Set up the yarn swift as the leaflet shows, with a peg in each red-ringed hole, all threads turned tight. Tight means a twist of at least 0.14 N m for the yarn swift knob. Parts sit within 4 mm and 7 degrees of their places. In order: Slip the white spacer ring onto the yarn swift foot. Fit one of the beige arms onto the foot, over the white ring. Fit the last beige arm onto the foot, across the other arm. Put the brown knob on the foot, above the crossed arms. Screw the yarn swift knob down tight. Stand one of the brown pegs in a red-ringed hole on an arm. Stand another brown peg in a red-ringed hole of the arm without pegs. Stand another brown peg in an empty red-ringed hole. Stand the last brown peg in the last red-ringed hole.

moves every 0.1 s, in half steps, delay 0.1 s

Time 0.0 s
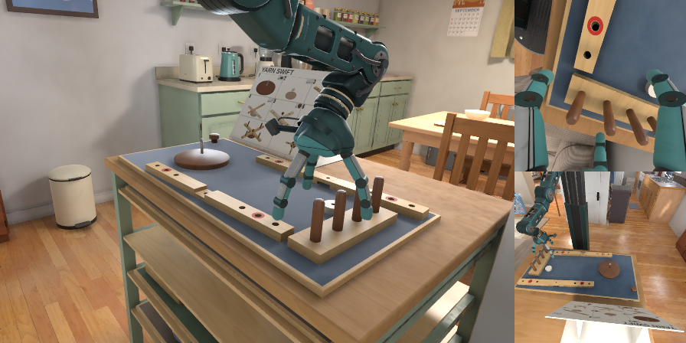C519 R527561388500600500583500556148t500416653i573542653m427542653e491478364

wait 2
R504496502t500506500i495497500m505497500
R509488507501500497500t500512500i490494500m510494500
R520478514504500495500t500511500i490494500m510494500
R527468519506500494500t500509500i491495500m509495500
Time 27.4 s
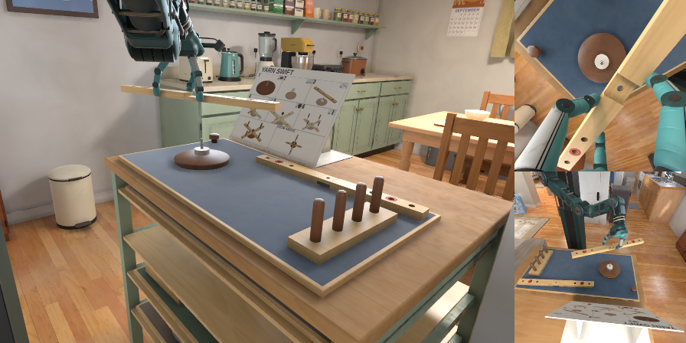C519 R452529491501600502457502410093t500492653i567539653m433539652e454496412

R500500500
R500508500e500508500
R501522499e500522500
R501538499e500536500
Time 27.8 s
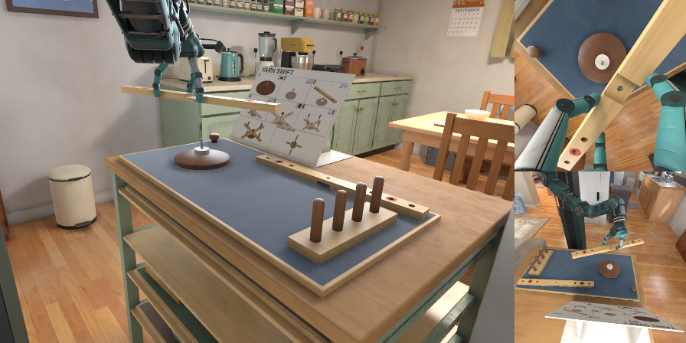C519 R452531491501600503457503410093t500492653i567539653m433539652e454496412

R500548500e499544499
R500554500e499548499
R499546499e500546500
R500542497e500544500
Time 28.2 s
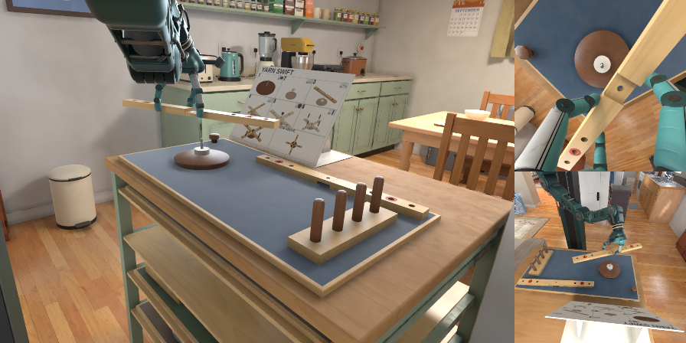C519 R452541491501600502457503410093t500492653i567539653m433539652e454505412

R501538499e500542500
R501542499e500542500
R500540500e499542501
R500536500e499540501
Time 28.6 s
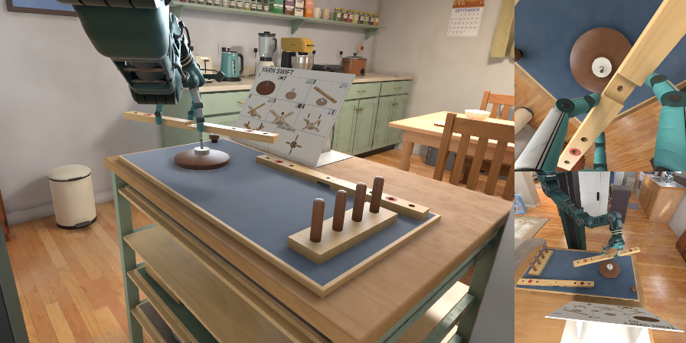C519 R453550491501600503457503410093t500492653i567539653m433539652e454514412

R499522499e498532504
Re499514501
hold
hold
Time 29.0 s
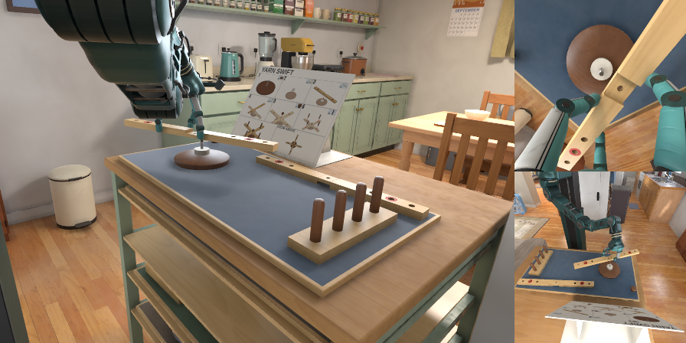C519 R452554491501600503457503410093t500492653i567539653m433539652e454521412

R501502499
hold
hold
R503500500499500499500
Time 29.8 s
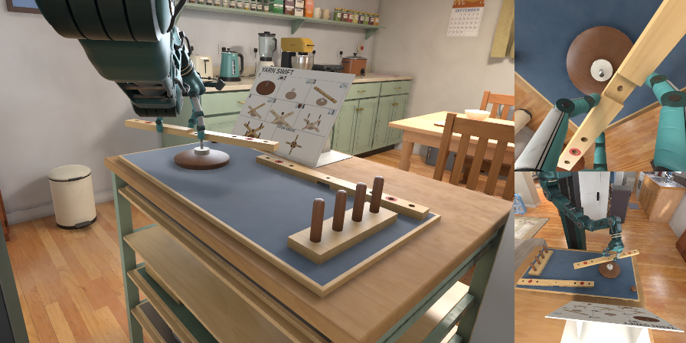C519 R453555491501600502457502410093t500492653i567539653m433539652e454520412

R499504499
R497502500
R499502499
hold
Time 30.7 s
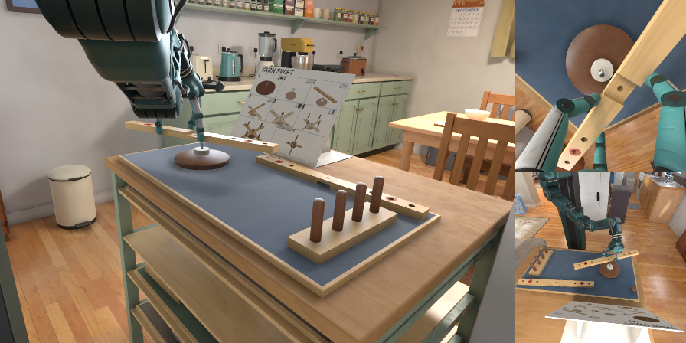C519 R453556492502600503457504410093t500492653i567539653m433539652e454520412

R513500529
R509502516
R505502506
R500504500
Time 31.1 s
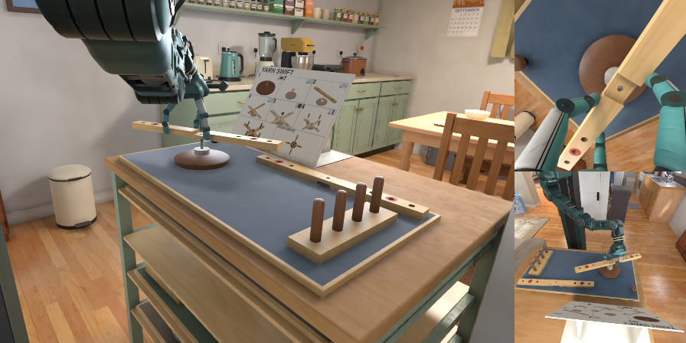C519 R456557498504600505457506410093t500492653i567539653m433539652e455514415

R500504500
R499508499
R501508499
hold
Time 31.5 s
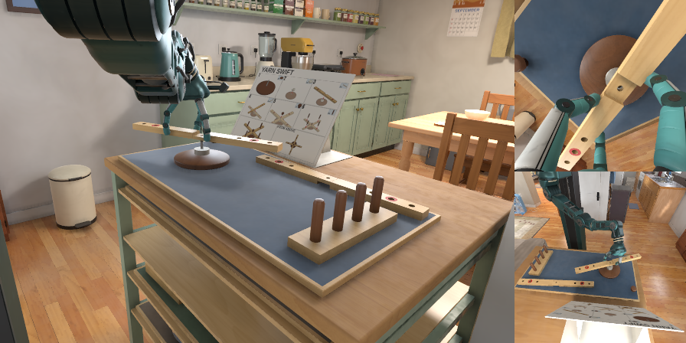C519 R456558498504600505457507410093t500492653i567539653m433539652e455515415

R500500500
hold
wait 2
R500508497
R500518497
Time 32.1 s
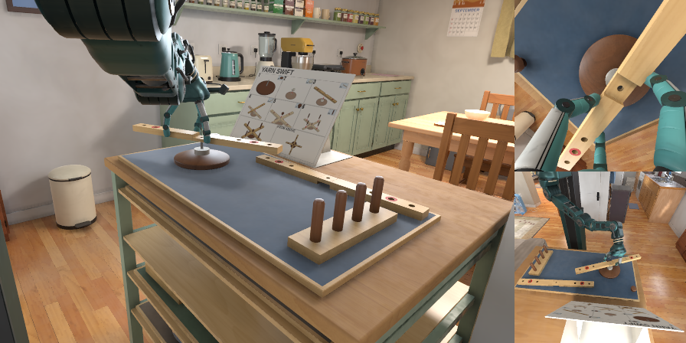C519 R456559498504600505457507410093t500492653i567539653m433539652e455515415

R500524497
R500524497500500500500
R500520500
R500512500
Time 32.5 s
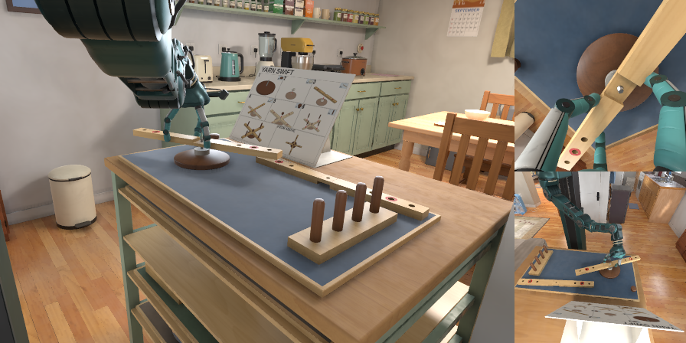C519 R456563498504600506457507410092t500492653i567539653m433539652e455517414

R500504500
hold
hold
Rt500501498i505503500m495503500
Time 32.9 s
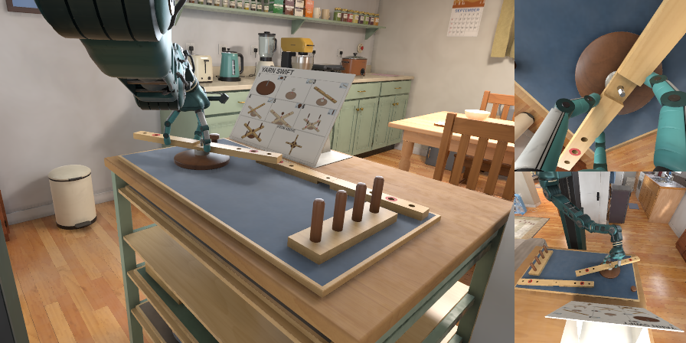C519 R456565498504600506457507410092t500492653i567539653m433539652e455517414

Rt500491498i503502500m497502500
Rt500491498i503502500m497502500
Rt500491497i505503499m496502499
Rt500485501m495503499
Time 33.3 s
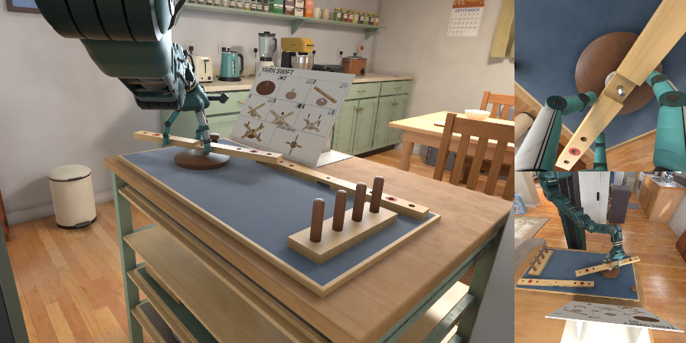C519 R456565498504600506457507410103t500484651i571541653m429541652e455517414

R500502500501500501500t500489502
Rt500494503
hold
Rt500501500
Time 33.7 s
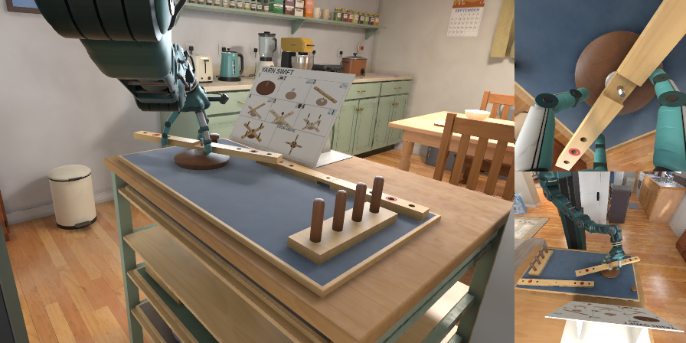C519 R456565498503600506457507410118t500472653i575543652m424544651e455518414

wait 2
R503476497
R510454494
R538444482500504500500
R568450468497508500500
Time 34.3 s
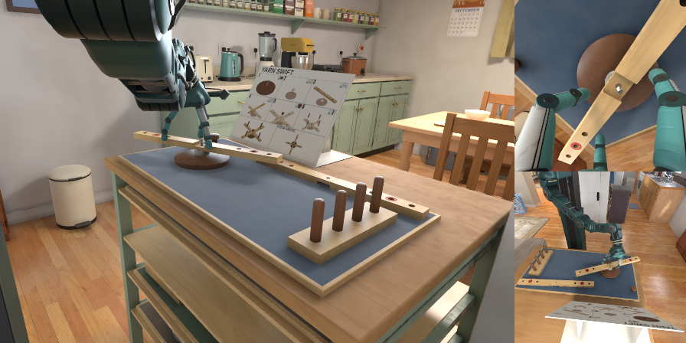C519 R456561498503600506457507410117t500473652i575543652m424544651e455518414

R590458463496510501500
R596462460497510503500
R596468457499512501500
R597472456497512500500
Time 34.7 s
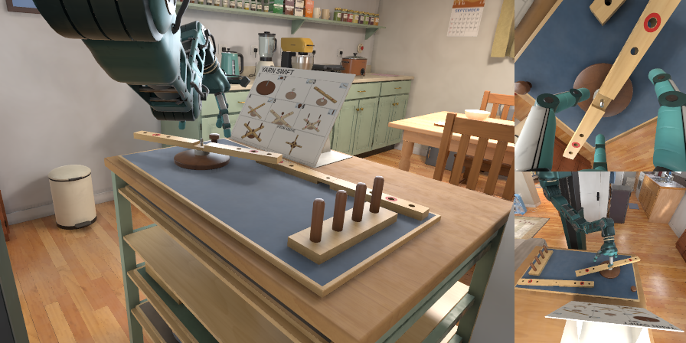C519 R473551491503600505452506413117t500473652i575543652m424544651e464522412

R599476457496512501500
R600478456497512503500
R600482456499512501500
R600488456499512501500
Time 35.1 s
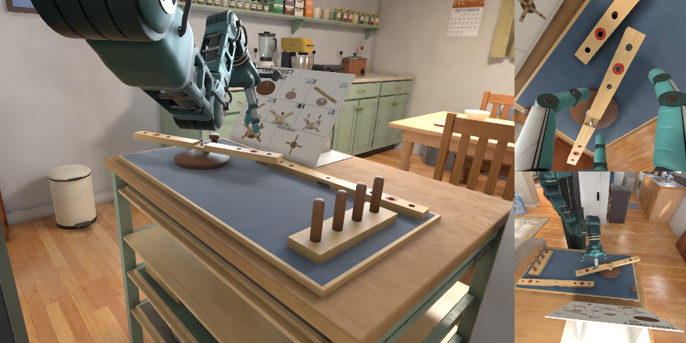C519 R493546482502600504444504417117t500473652i575543652m424544651e475525410

R600492456497512500500
R600498456497512500500
R602506455497512503500
R602514458497512503500
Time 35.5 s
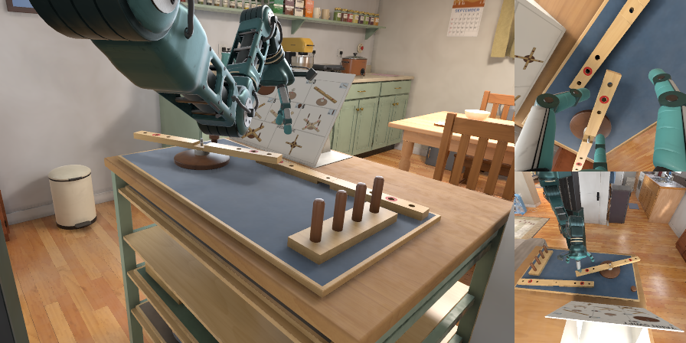C519 R513544472502600502437503422117t500473652i575543652m424544651e487527407

R597526459499512501500
R591542461499510501500
R576562467499508501500
R558574475500506500500
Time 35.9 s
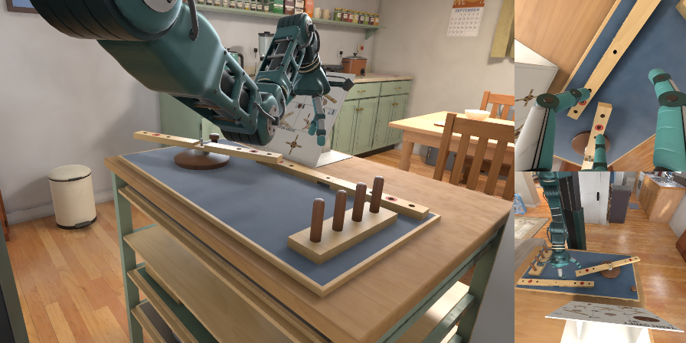C519 R534549464500600501431500428117t500473652i575543652m424544651e498529402

R534568483500504500500
R516554491
R504532499
R500516500
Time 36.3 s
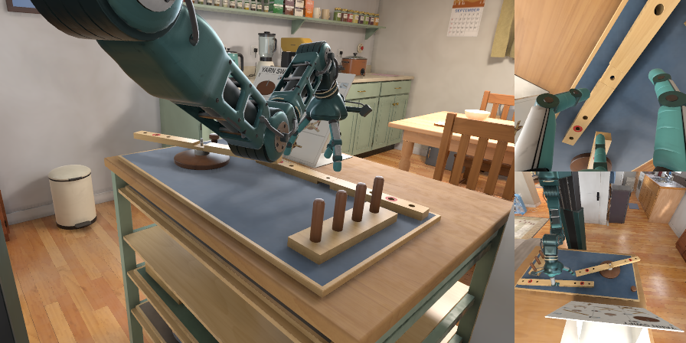C519 R542563460499600500429500430117t500473652i575543652m424544651e501535396

hold
R500502500
R500500500
hold
R500502500
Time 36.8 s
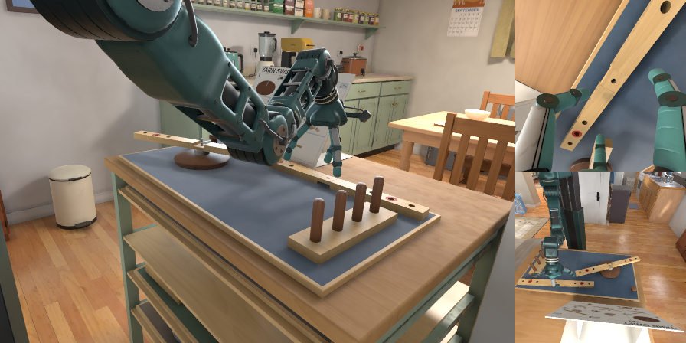C519 R542565460499600500429500430117t500473652i575543652m424544651e500535396

R500516503499502499500
R500532506
R498540504
R500538503
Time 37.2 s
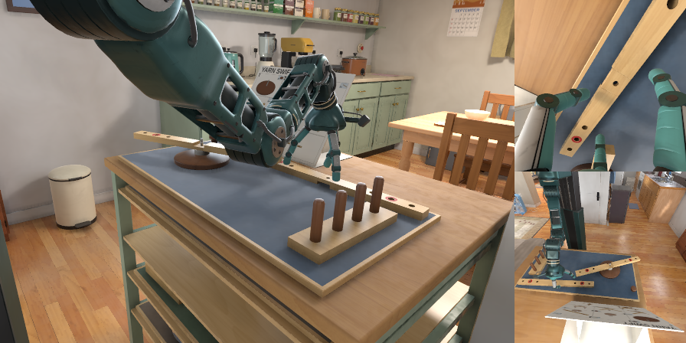C519 R542569461500600500428500430117t500473652i575543652m424544651e500536395

R500528500
R500518500
hold
R500502500
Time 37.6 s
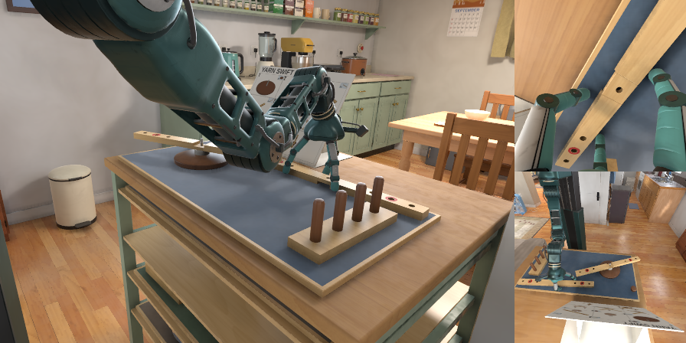C519 R542575461500600500428500430117t500473652i575543652m424544651e499538394

hold
hold
Rt500511502i497498500m505497501
Rt500516498
Rt500518496i497498500m505497501
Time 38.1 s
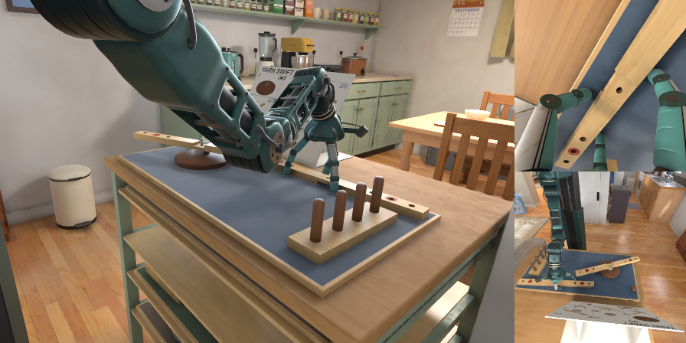C519 R542575461500600500428500430110t500479654i573542652m427542652e499538394

Rt500520492i495497500m505497500
Rt500519491i495497500
Rt500520489i495497500m506497500
Rt500522486i492496501m509495501
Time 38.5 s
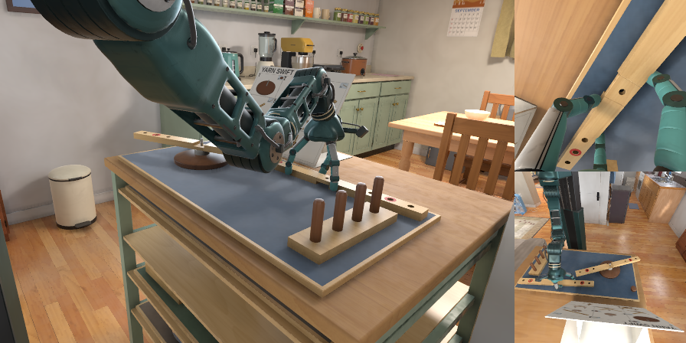C519 R542575461500600500428500430096t500493650i570541651m430540651e499538394

Rt500522485i489494503m512493503
Rt500522485i485492504m515491504
Ri484491504
hold
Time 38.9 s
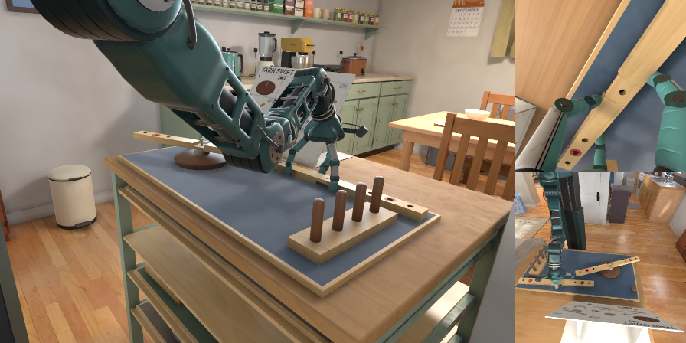C519 R542575461500600500428500430095t500494650i570540651m431540651e499538394

hold
R500496500503500497500
R500492500504500496500
R504488513
R507484523501500499500
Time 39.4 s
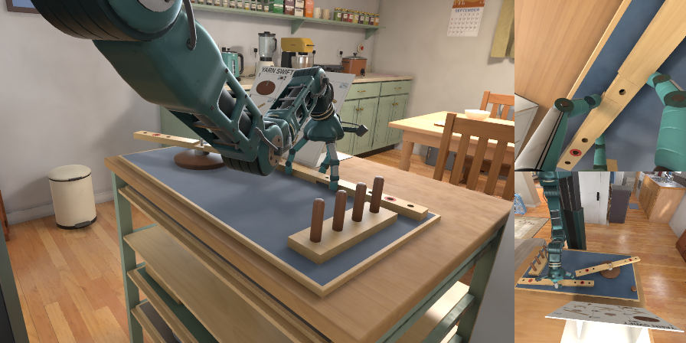C519 R542574461502600502428503430095t500494650i569540651m431540651e498539393

R506464519
R501442507
R496414501
R483406499
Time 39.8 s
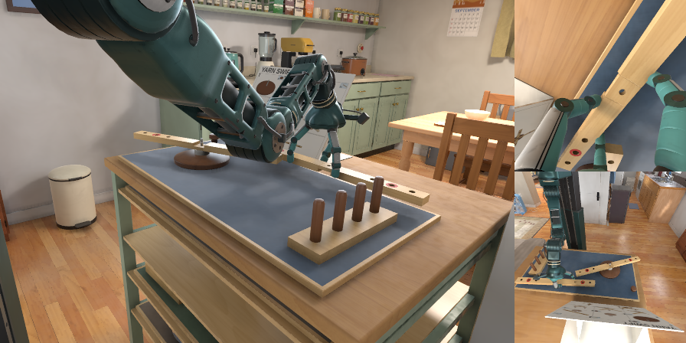C519 R543566465502600502428503430095t500494650i569540651m431540651e500534397

R449416500500496500500
R416438502499492499500
R397456501497490500500
R392462502499490501500
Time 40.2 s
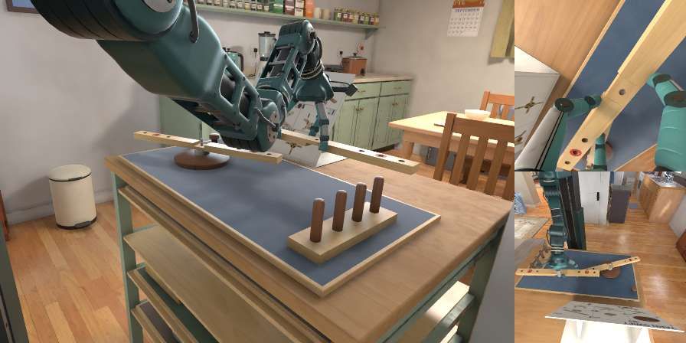C519 R531550465503600503431504428095t500494650i569540651m431540651e497531401

R391466501499490501500
R392466502499490501500
R392468502499492501500
R391470504500492500500
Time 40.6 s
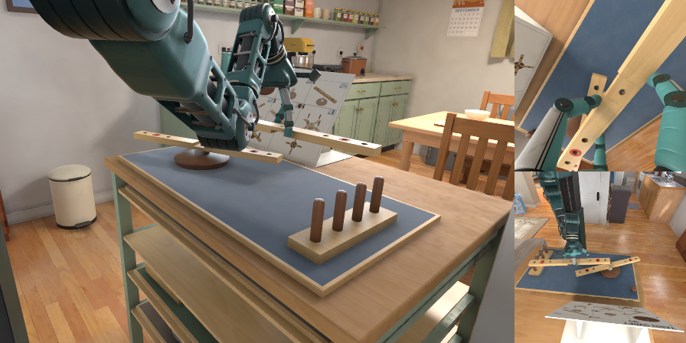C519 R509543465502600503436503423095t500494650i569540651m431540651e486532404

R389472502499490499500
R389474502497490500500
R391474501499490501500
R389476502500490500500
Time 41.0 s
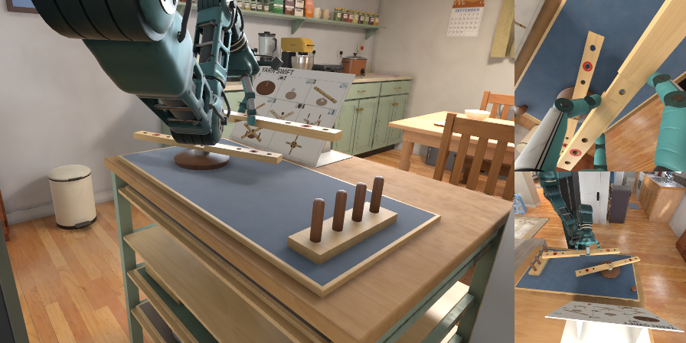C519 R486538466502600502441503419095t500494650i569540651m431540651e473531407

R389478502500490500500
R389482502499490501500
R389488502499490501500
R397498501500492500500
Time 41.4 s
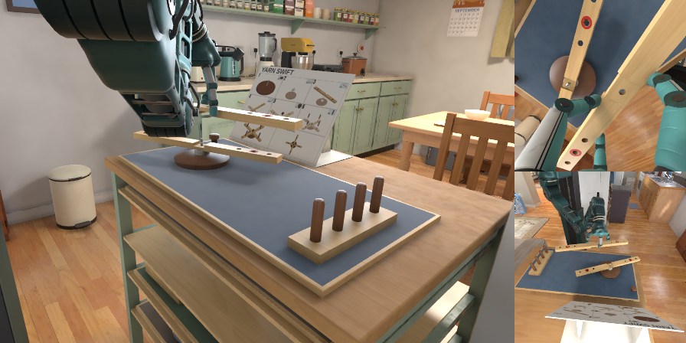C519 R463534466502600502447503415095t500494650i569540651m431540651e459529409

R429520502500494500500
R466538501
R492534500
hold
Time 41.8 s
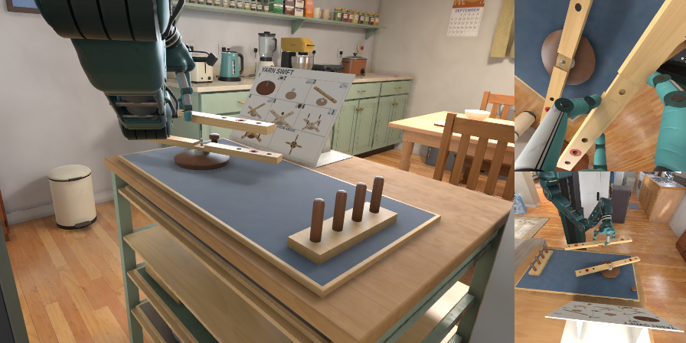C519 R450539467502600502450503414095t500494650i569540651m431540651e450530407

hold
hold
hold
hold
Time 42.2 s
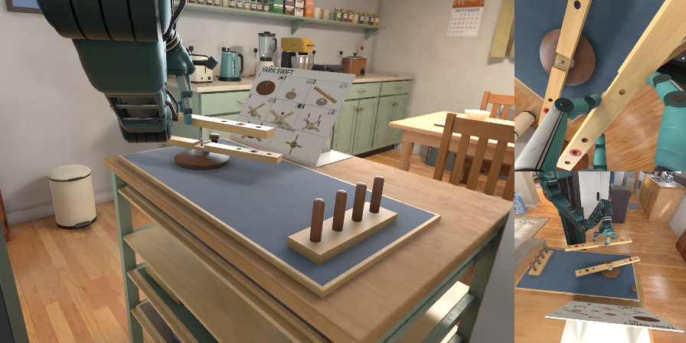C519 R450539467502600503450503414095t500494650i569540651m431540651e450531406

B500500496
B500500486
B500500470
B500500454
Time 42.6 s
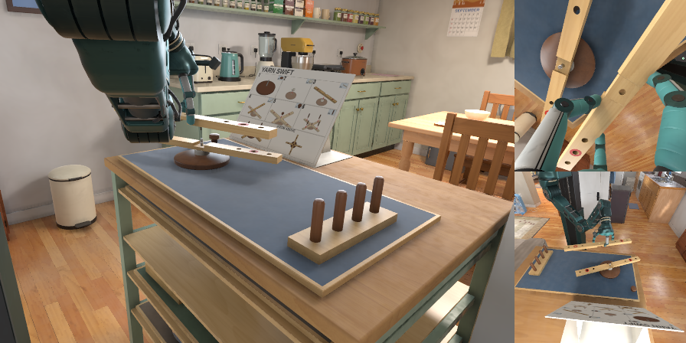C519 R454539467502600503448503415095t500494650i569540651m431540651e451531406

R504500499 B500500441
B500500432
B500500427
R501496498 B500500424
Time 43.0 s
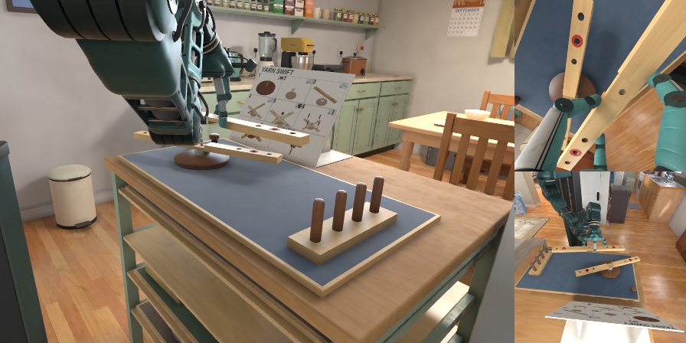C519 R478540463502600502434503425095t500494650i569540651m431540651e464531404

B500500426
B500500432
B500500441
B500500453
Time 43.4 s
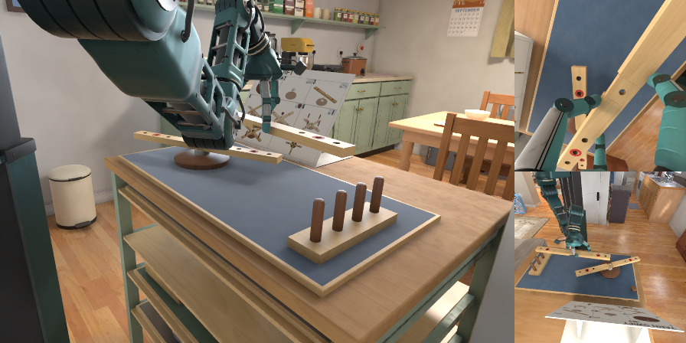C519 R505539454502600502420503440095t500494650i569540651m431540651e480531399

R497500501 B500500468
B500500484
R496500500 B497500492
R496498500 B491500488
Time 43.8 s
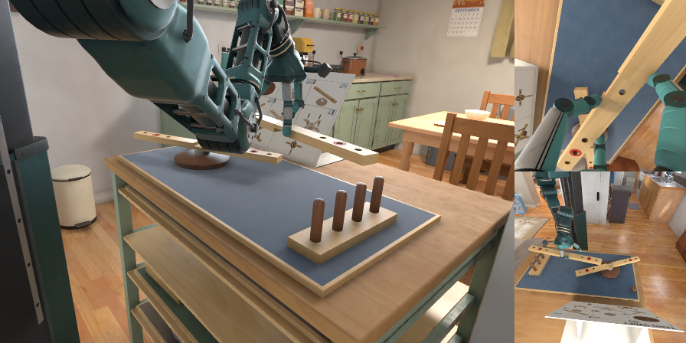C519 R515540449502600502415503447095t500494650i569540651m431540651e487531396

B482500475
R496496499 B473501462
B464502450
R499496498 B457502441
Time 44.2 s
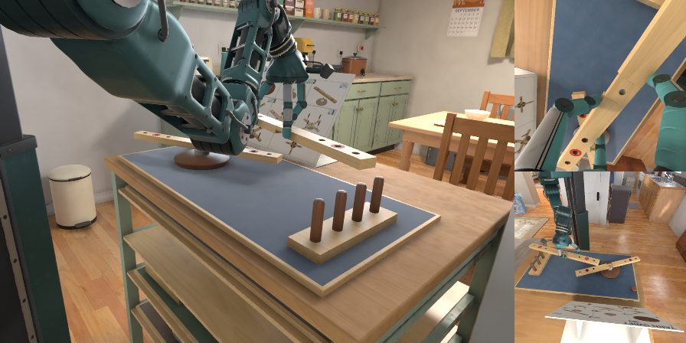C519 R517540444503600501411503454095t500494650i569540651m431540651e484531394

B452503434
B447503427
B444504422
R500500500 B441504418
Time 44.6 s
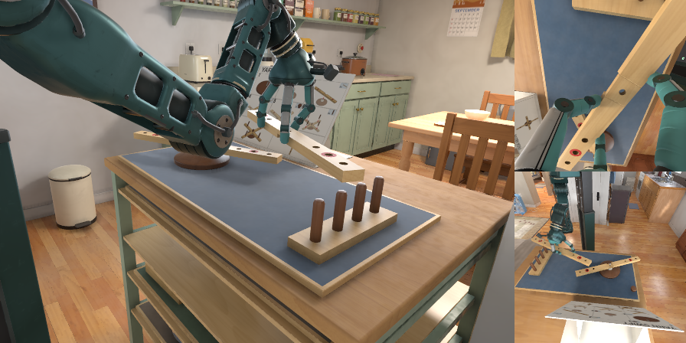C519 R518539432503600501404503472095t500494650i569540651m431540651e477531389

B441505417
B442505419
B444504423
B448504429
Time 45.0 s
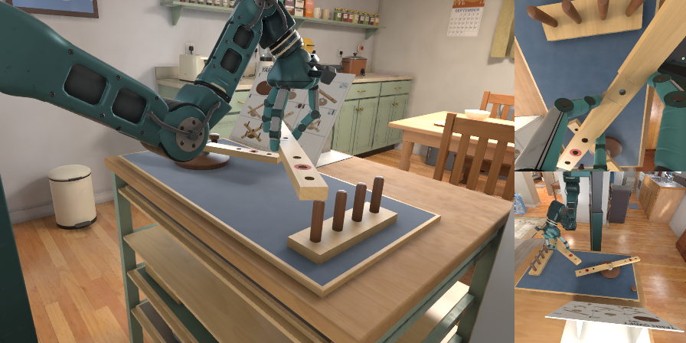C519 R517539417503600500400503495095t500494650i569540651m431540651e467531385

B452503435
B458503442
B465502454
R500498500 B474502464
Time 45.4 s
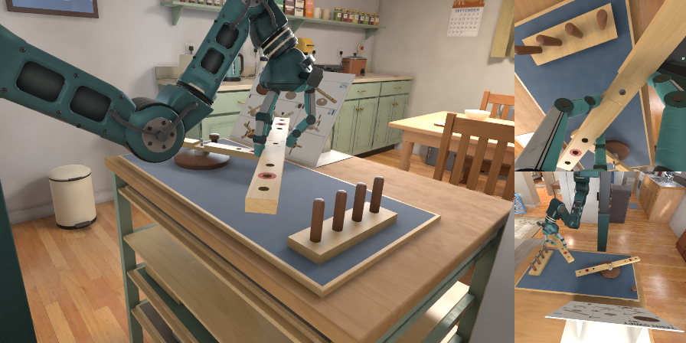C519 R513540406503600500401503514095t500494650i569540651m431540651e458531383

B483501477
R502500499 B491501488
R503500501 B498501499
B500501506
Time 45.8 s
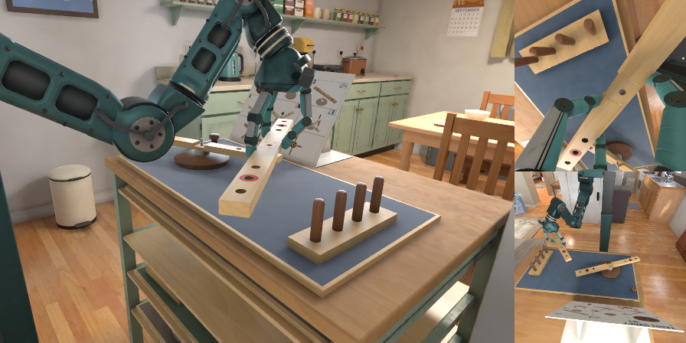C519 R511540404503600499402503519095t500494650i569540651m431540651e454531384

B501501513
B500501521
B500501529
R498498501 B500501536
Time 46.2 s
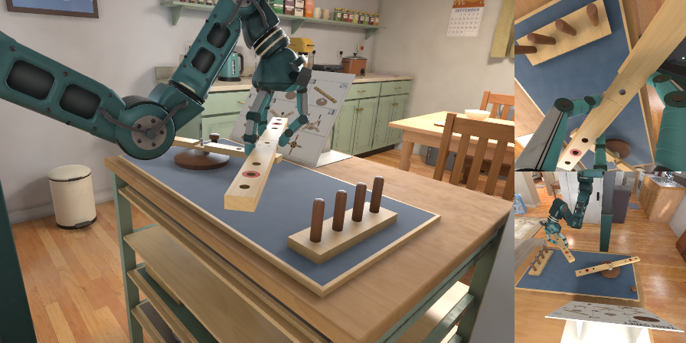C519 R510540409503600500401503515095t500494650i569540651m431540651e454531387

R498498501 B500501542
R498498501500498500500 B500501549
B499501554
B500501560
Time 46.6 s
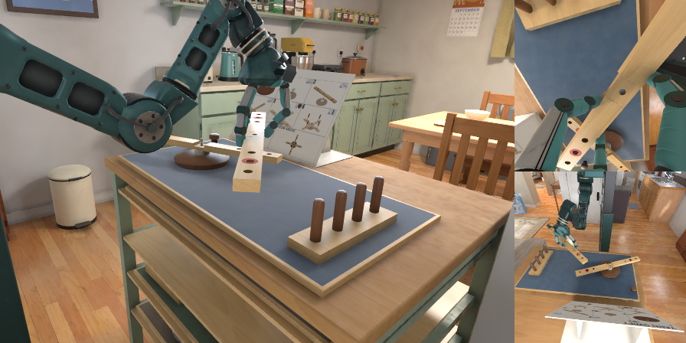C519 R502540426503600500400503501095t500494650i569540651m431540651e450531395

B500501565
B500501571
R500500500 B499501574
B499501578
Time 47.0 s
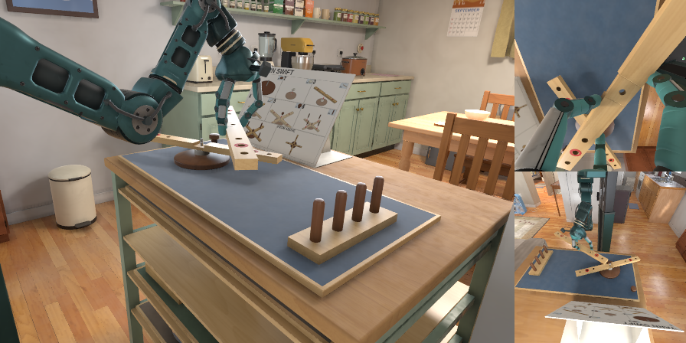C519 R488540448503600501402503482095t500494650i569540651m431540651e443531407

B499501582
B500501585
B500501587
R500498500 B499501588
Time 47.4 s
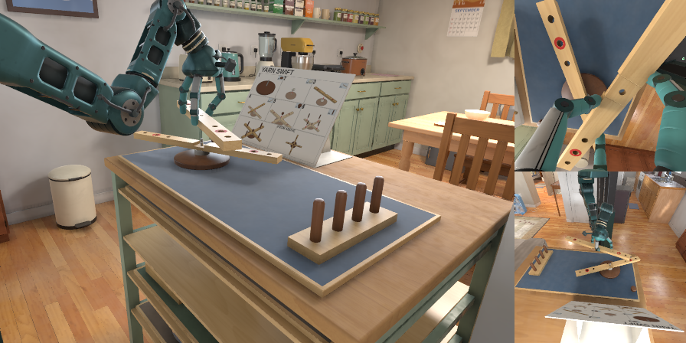C519 R464540471503600501409503460095t500494650i569540651m431540651e430531421

B499501588
B499501590
B499501590
B499501589
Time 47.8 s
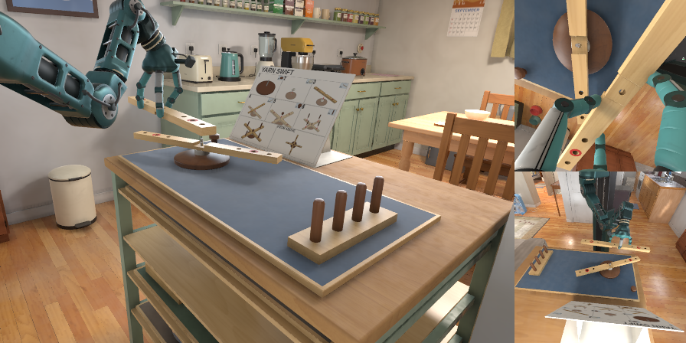C519 R433540489502600502422503438095t500494650i569540651m431540651e413531432

B499501588
B499501586
B499502582
B499502580
